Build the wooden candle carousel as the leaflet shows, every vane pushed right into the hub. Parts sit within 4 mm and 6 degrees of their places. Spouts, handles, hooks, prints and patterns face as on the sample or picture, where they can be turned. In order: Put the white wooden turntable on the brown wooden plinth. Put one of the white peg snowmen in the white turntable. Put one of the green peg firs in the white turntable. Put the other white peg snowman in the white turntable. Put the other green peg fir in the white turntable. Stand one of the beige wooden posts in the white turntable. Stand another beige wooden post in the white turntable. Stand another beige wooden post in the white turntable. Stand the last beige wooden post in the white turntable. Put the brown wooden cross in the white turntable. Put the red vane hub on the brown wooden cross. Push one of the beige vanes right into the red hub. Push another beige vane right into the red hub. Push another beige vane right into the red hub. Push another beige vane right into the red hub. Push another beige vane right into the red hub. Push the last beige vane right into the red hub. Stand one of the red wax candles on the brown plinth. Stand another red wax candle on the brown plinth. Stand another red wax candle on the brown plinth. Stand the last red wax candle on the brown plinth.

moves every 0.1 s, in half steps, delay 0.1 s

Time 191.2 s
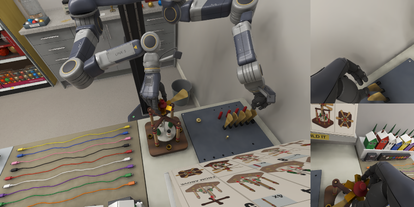C550 R496619343527596493459505409033t515514624i515580625m506543574r490541566l479539560e418586361 L604646354500600501402500481010t515466624i523440626m506441625r490460566l479461560e586565422

L498502502
hold
Rt499500500
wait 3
L498512502498502500500
L498526502
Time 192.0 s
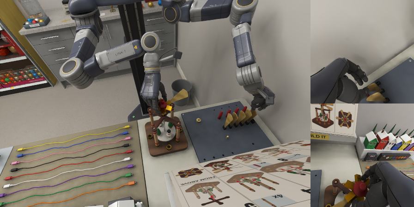C550 R497619343527596493459505409033t515514624i515580625m506543574r490541566l479539560e418586361 L604647354501600501402501481010t515466624i523440626m506441625r490460566l479461560e586567422

L498530502498500500500
L498526502
L498516502
hold
Rt500500501
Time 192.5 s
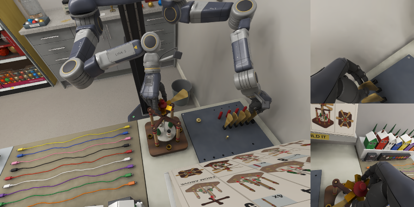C550 R497619343527596493459505409033t515513624i515580625m506543574r490541566l479539560e418586361 L604654354500600500402500482010t515466624i523440626m506441625r490460566l479461560e586571422

Lt500497500i500505500m500504500
Lt500496500i500506500m500505500
Lt500496500i500506499m500505500
Lt500496500i500506499m500505500
Rt500501499 Lt500496500m500504500
